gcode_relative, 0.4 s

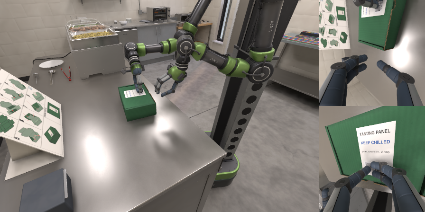R 554 73 91, -9 39 -91, 23 -88 -41, 0, tips 0 -11 146, 12 6 145, -12 7 145. L 448 206 149, 70 19 -69, -67 -19 -72, 22, tips 0 20 146, 12 -19 147, -12 -19 147. Base. Camera 515 832 537, -7 -80 -60, -99 10 -1

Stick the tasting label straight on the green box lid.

T1 G91 G1 X0.0 Y-0.1 Z-0.3 A0.0 B0.0 C0.0 S8.5
T1 M100 (index) 0.0 5.5 1.5
T1 M100 (middle) 0.0 3.9 2.1
T2 G91 G1 X0.0 Y1.9 Z-0.1 A0.0 B0.0 C0.0 S21.9
